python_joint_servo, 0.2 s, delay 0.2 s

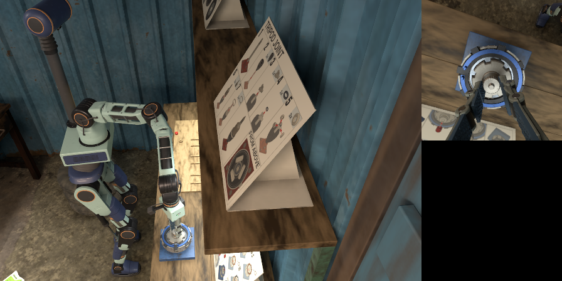R joints 22 78 -73 71 -106 -78 62, 384 -506 916, 0 0 -100, -47 88 0, 28. Torso joints 420. Base. Camera 434 -1378 2135, 9 75 -65, 99 -14 -2
arm.servo_j([0.379, 1.370, -1.282, 1.245, -1.854, -1.369, 1.085])
arm.gripper.move(0.028)
torso.move(0.420)
base.move(0.000, 0.000, 0.000)

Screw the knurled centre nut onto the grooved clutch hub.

arm.servo_j([0.373, 1.412, -1.340, 1.240, -1.801, -1.405, 1.916])
arm.gripper.move(0.016)
